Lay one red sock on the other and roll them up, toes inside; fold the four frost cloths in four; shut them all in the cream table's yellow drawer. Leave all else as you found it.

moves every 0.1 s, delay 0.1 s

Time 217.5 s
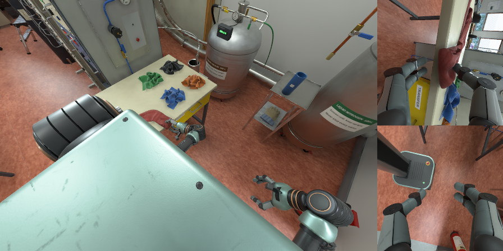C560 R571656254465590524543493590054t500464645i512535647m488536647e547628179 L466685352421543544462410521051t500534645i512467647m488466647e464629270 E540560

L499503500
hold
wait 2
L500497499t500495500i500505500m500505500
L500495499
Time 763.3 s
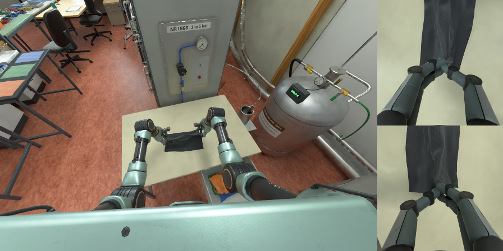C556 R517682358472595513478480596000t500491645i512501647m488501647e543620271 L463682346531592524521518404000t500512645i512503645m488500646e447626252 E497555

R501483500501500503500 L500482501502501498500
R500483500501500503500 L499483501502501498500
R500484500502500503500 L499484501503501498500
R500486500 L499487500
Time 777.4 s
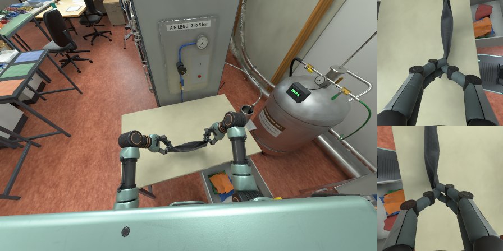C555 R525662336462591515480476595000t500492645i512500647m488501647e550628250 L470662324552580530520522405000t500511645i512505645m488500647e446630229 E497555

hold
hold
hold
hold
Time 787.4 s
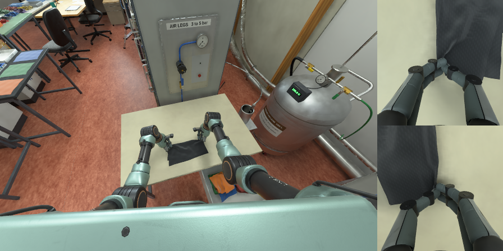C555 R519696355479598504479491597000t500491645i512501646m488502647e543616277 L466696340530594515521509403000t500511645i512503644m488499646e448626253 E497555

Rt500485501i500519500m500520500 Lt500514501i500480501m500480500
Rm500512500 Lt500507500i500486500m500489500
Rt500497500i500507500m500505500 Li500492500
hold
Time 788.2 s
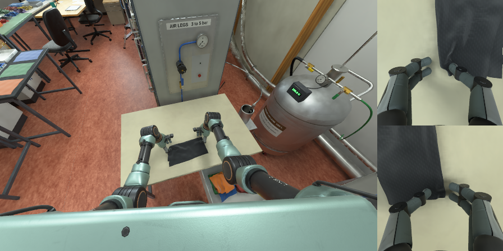C555 R519696355479598504479491597034t500474646i512525646m488525647e543616277 L466696340530594515521509403034t500526645i512475646m488475646e448626253 E497555

R501497497 L500497498
R501496498 L500496497
R501494498 L500494497500500499500
R501492498 L499493498500500498500
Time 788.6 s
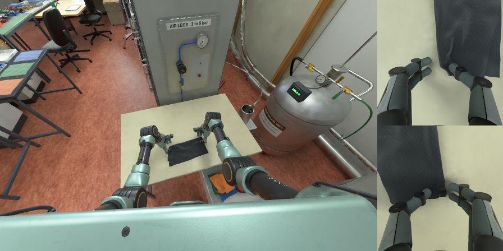C555 R519695355479598504479491597034t500474646i512525646m488525647e543617276 L466695339530594515521509403034t500526645i512475646m488475646e448626252 E497555

R502490498 L497490498501500498500
R502487498500500501500 L497487497501500498500
R502485499500500502500 L497485496500500497500
R503484498 L497485497500500497500
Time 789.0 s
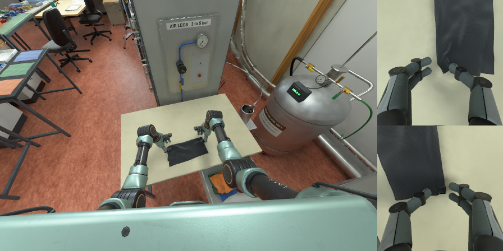C555 R520691354479598504479491597034t500474646i512525646m488525647e543618275 L465691339533593516521509403034t500526645i512475646m488475646e447627250 E497555

R503485498499500501500 L497485497501501497500
R502487498499500501500 L497488497
R502491499500500502500 L498491498500500498500
R501496499500500501500 L500495499500500499500
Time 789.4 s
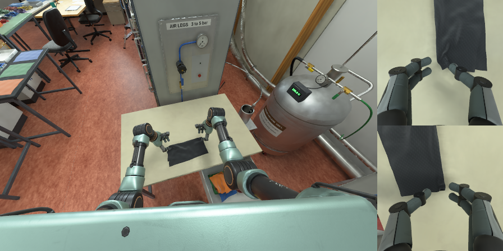C555 R521686354477597504479491597034t500474646i512525646m488525647e544619274 L464686338536592516520509403034t500526645i512475646m488475646e445628249 E497555

hold
hold
hold
R503498496500496499500t500492500i500508500m500508500 L498495496501500500500t500509500i500490500m500490500
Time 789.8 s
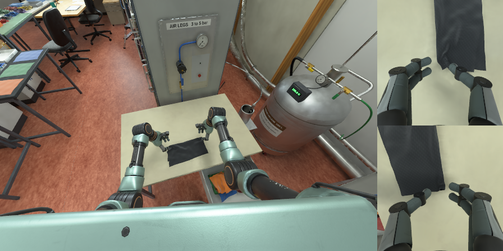C555 R521686354476597503479491597034t500474646i512525646m488525647e544619273 L464686338537592516520509402034t500526645i512475646m488475646e445628248 E497555

R506498492501491499500t500486500i500514500m500514500 L496490493502501501500t500510500i500489500m500489500
R509497488502487498500 L493485490503501502500
R510497485502484497500 L493482488504501502500
R511496484501483496500 L492481487505502503500
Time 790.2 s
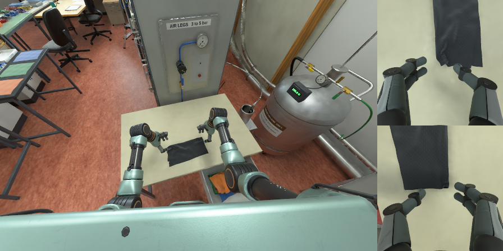C556 R523685351478598502466490594058t500461646i512537646m488537647e545620271 L462681335535592518519512403053t500535645i512465646m488465646e445629245 E497555

R512497484501483497500 L492481488505502503500
R512497485502483497500 L491482488504502503500
R512497485502482497500 L492482488504502502500
R511497485501483497500 L492482488504502502500
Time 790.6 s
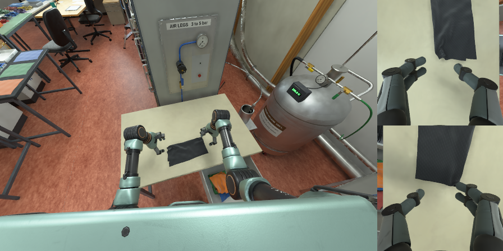C555 R528684345482598500444490582061t500460646i512539646m488539647e546623267 L458674331532592524516519403055t500536645i512465646m488465646e444630238 E497555

R511497485501483496500 L492481487504501502500
R511497485502483496500 L492481487504501503500
R511496485502482497500 L492481488504502503500
R512497485502482497500 L492482488504502502500
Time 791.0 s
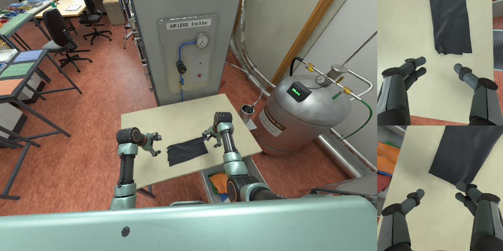C555 R533683339488599498425492566061t500460646i512539646m488539647e547625262 L455667326529591528513526404055t500536645i512465646m488464646e443631232 E497555

R512497485501483497500 L492482488504502502500
R511497485501483497500 L492482487504502502500
R511497484501483496500 L492481488505502503500
R511497485502483496500 L492482488505502503500
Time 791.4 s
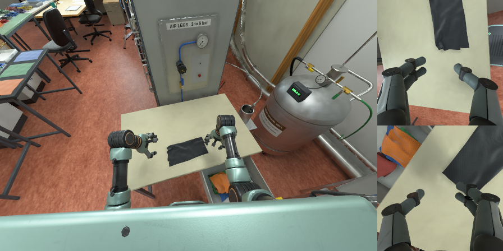C555 R538682333492600497411494544061t500460646i512539646m488539647e548627256 L451659321528590533510532406055t500536645i512465646m488464646e440631227 E497555

R511497485502483497500 L492481487504502502500
R512497484502483497500 L492481487504502502500
R511497485501483497500 L492482488504501502500
R509497488501486497500 L494486491503501502500
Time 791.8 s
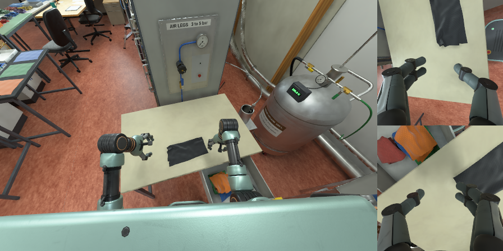C555 R543681327497600499402498521061t500460646i512539646m488539647e548629250 L448652317525589538506538408055t500536645i512465646m488464646e436631222 E497555

R506498492501491498500 L496490493502501501500
R503499495501495499500 L498494496
hold
hold
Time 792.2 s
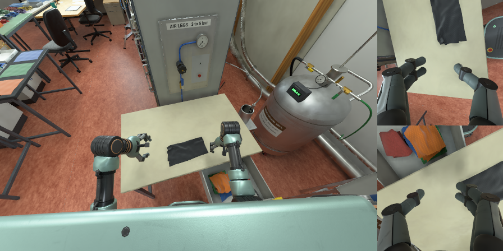C555 R545681325500600500400500509061t500460646i512539646m488539647e549630246 L446648315525588540504540409055t500536645i512465646m488464646e431630219 E497555

hold
B500500504
B500500515
B500500532
B500500549
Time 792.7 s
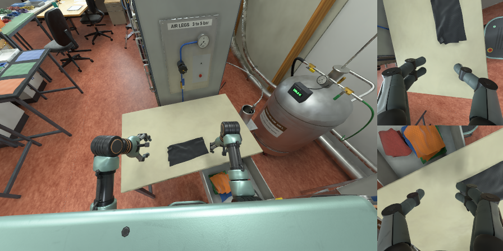C555 R545681325500600500400500509061t500460646i512539646m488539647e548630245 L446648315525588540504540409055t500536645i512465646m488464646e431630219 E497555

L499499499501500500500 B501500561
B501500569
B501500573
B500500570
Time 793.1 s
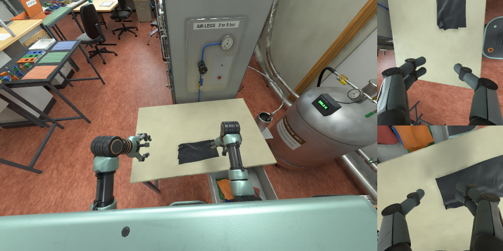C555 R545681325500600500400500509061t500460646i512539646m488539647e549630246 L446648315524588541504541409055t500536645i512465646m488464646e431630219 E497555

R501499499 B500499565
B500499554
B500500540
B500500524
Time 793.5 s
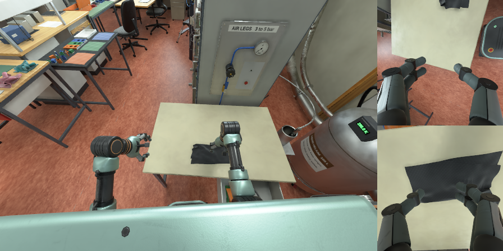C555 R545681325500600500400500509061t500460646i512539646m488539647e549630246 L447648315525588541504541409055t500536645i512465646m488464646e432630219 E497555

hold
hold
hold
L501499499
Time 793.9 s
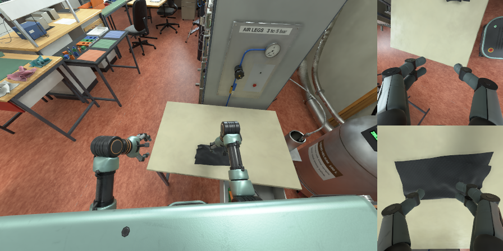C555 R545681325500600500400500509061t500460646i512539646m488539647e549630246 L446648315525588541504541409055t500536645i512465646m488464646e431630219 E497555

hold
hold
R499504499
R497510500
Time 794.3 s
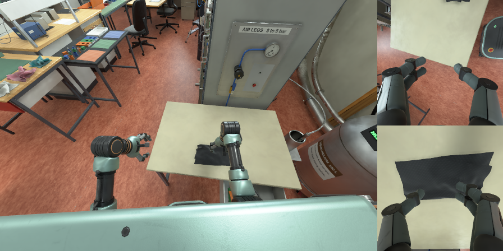C555 R545681325500600500400500509061t500460646i512539646m488539647e549630246 L446648315524588541504541409055t500536645i512465646m488464646e431630219 E497555

R496516500
R496519501
R497521500
R498521500
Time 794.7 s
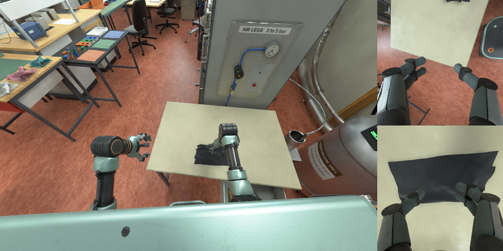C555 R543687325500600500400500509061t500460646i512539646m488539647e548630246 L446648315524588541504541409055t500536645i512465646m488464646e431630219 E497555

R499521499
R500520499
R500516499
R500511499
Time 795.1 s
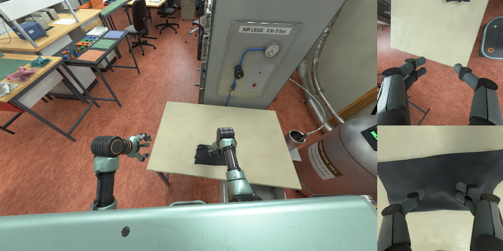C555 R543696325500600500400500509061t500460646i512539646m488539647e548629246 L446648315524588541504541409055t500536645i512465646m488464646e431630219 E497555

R500505500
hold
hold
Rm500501500
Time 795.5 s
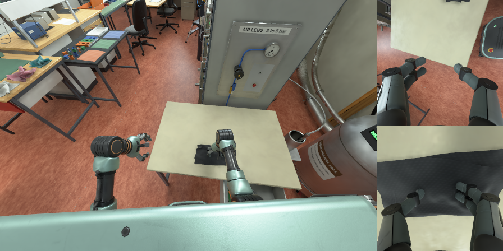C555 R543699326500600500400500509061t500460646i512539646m488538646e549629247 L446648315524588541504541409055t500536645i512465646m488464646e432630219 E497555

Rt500504499i500496500m500496500
Rt500505500i500495500m500495500
Rt500505500
Rt500505500i500495500m500495500
Rt500505500i500495500m500495500
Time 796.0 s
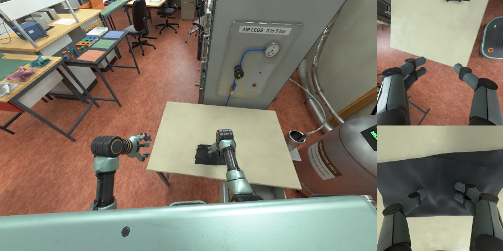C555 R543699326500600500400500509054t500464645i512535646m488535646e549629247 L446648315524588541504541409055t500536645i512465646m488464646e432630219 E497555

Rt500505500m500495500
Rt500505500i500496500m500495500
Rt500505500i500496500m500495500
Rt500505500i500496500m500495500
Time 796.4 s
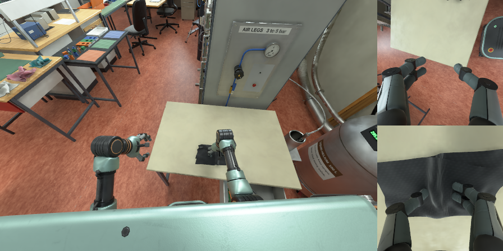C555 R543699326500600500400500509045t500469645i512531646m488531646e549629247 L446648315524588541504541409055t500536645i512465646m488464646e432630219 E497555

Rt500505500i500496500m500495500
Rt500505500i500496500m500495500
Rt500505500i500496500m500496500
Rt500505500i500496500m500496500
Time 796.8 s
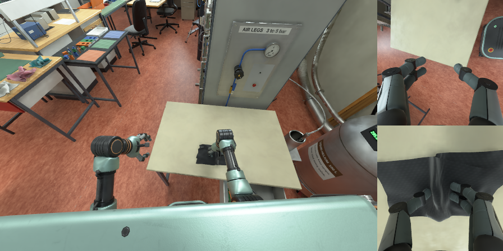C555 R543699326500600500400500509034t500474645i512527646m488525646e549629247 L446648315524588541504541409055t500536645i512465646m488464646e432630219 E497555

Rt500505500i500496500m500496500
Rt500505500i500496500m500496500
Rt500505500i500496500m500496500
Rt500505500i500496500m500496500
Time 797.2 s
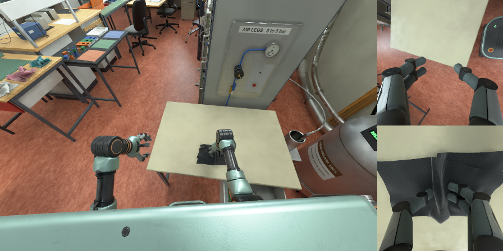C555 R543699326500600500400500509024t500480645i512522646m488521646e549629247 L446648315524588541504541409055t500536645i512465646m488464646e432630219 E497555

Rt500505500i500496500m500496500
Rt500505500i500496500m500496500
Rt500504500i500496500m500496500
R500500498t500504500i500496500m500496500
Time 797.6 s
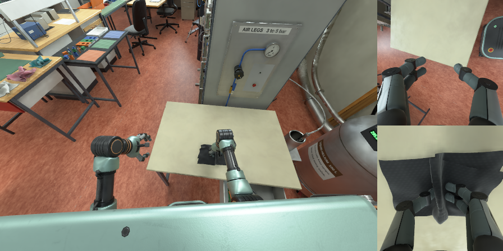C555 R543699326500600500400500509014t500486645i512518646m488517646e549629247 L446648315524588541504541409055t500536645i512465646m488464646e432630219 E497555

Rt500504500i500496500m500496500
Rt500504500i500496500m500496500
Rt500504500i500496500m500496500
Rt500505500i500496500m500495500
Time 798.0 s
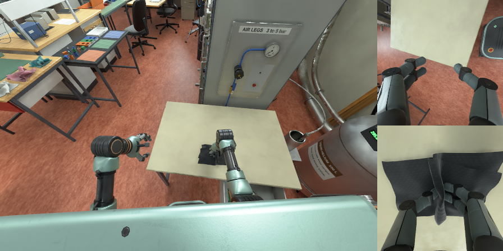C555 R543699326500600500400500509006t500490645i512514646m488513646e549629247 L446648315524588541504541409055t500536645i512465646m488464646e431630219 E497555

Rt500505500i500496500m500495500
Rt500501500i500495500m500494500
Ri500495500m500493499
Ri500494500m500493499
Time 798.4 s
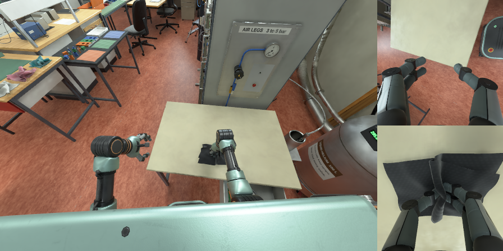C555 R543698326500600501400500509001t500492646i512511647m488510647e549629247 L446648315524588541504541409055t500536645i512465646m488464646e432630219 E497555

Ri500494499m500493499
Ri500493499m500493499
Ri500493499m500493499
Ri500493499m500497499
Rt500507497i500495498m500494497
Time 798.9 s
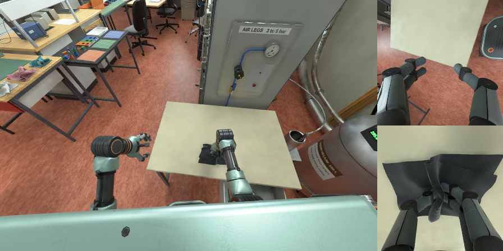C555 R543698326500600501400500509000t500489647i512507648m488506648e549629247 L446648315525588541504541409055t500536645i512465646m488464646e432630219 E497555

Rt500517492i500488494m500487493
Rt500525486i500482490m500480490
Rt500528484i500480489m500478488
Rt500527485
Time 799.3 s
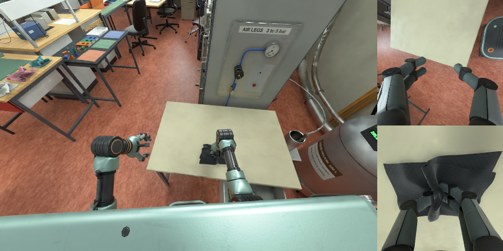C555 R543698326500600500400500509000t500490646i512505647m488504647e549629247 L446648315524588541504541409055t500536645i512465646m488464646e432630219 E497555

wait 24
R500495499
R500488498
R501481498
R501476498
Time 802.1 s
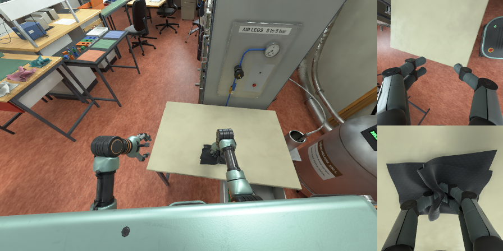C555 R543696326500600500400500509000t500491646i512505647m488504647e548629246 L446648315524588541504541409055t500536645i512465646m488464646e431630219 E497555

R501473498
R502472498
R503474498
R503474498
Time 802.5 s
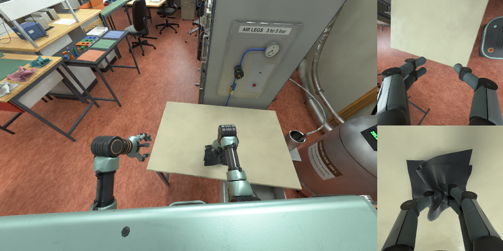C555 R543686325500600500400500509000t500491646i512505647m488504647e548630245 L446648315524588541504541409055t500536645i512465646m488464646e431630219 E497555

R503473498
R504474498
R505474497
R505475496
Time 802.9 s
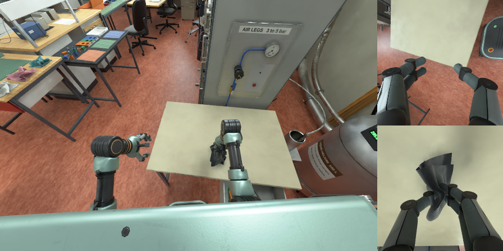C555 R544676324500600500400500509000t500491646i512505647m488504647e548629246 L446648315524588541504541409055t500536645i512465646m488464646e431630219 E497555

R504480497
R503485498
R502492498
hold
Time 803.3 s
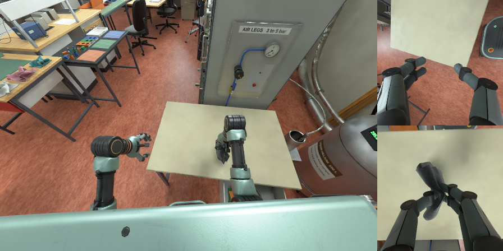C555 R546668324500600500400500509000t500491646i512505647m488504647e549629247 L446648315524588541504541409055t500536645i512465646m488464646e431630219 E497555

hold
hold
hold
hold
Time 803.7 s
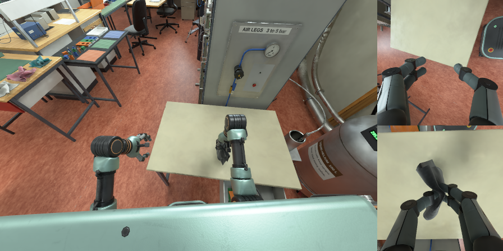C555 R546667323500600500400500509000t500491646i512505647m488504647e549629247 L446648315524588541504541409055t500536645i512465646m488464646e431630219 E497555

hold
hold
hold
hold
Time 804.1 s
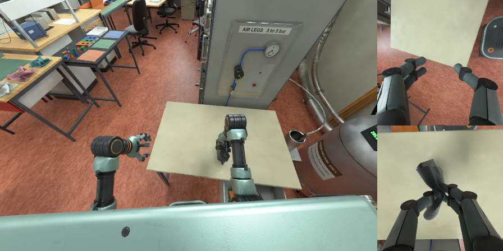C555 R546667323500600500400500509000t500491646i512505647m488504647e549629247 L446648315524588541504541409055t500536645i512465646m488464646e431630219 E497555

hold
hold
hold
hold
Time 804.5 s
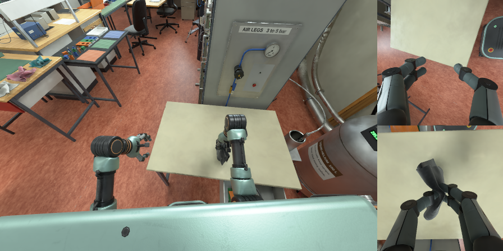C555 R546667323500600500400500509000t500491646i512505647m488504647e549629247 L446648315524588541504541409055t500536645i512465646m488464646e431630219 E497555

hold
hold
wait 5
B500500492
B500500475
